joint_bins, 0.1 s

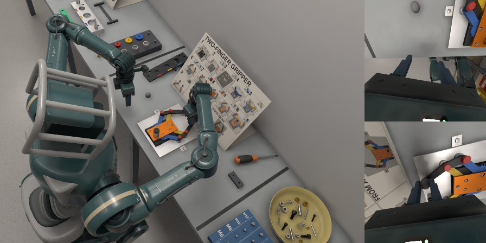R joints 96 5 -98 64 -81 86 -31, 531 12 853, 0 0 -100, -100 0 0, 22. L joints 110 64 -98 133 -77 91 -126, 325 225 906, 0 0 -100, -26 -97 0, 65. Torso joints 277. Base. Camera -41 -488 1995, 39 38 -84, 82 -55 13

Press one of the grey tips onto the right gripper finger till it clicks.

128 128 128 128 128 128 128 79 128 128 128 128 128 128 128 151 128 128 128 128
